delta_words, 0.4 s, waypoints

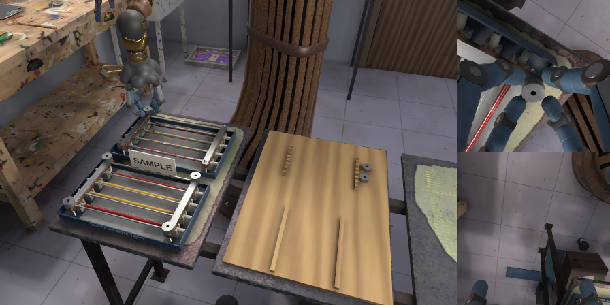R -420 494 1440, 0 100 0, 63 0 -77, 195, tips 0 -110 179, 109 0 179, 0 109 179, -109 0 179. L -276 661 1001, 0 100 1, -86 0 52, 35, tips 0 27 178, 28 0 179, 0 -28 178, -27 0 179. Camera 730, 0 65 76, 100 1 0

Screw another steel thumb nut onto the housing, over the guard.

R right 0 L left 1 ccw 46t500499500i500500500m500501500r500500500
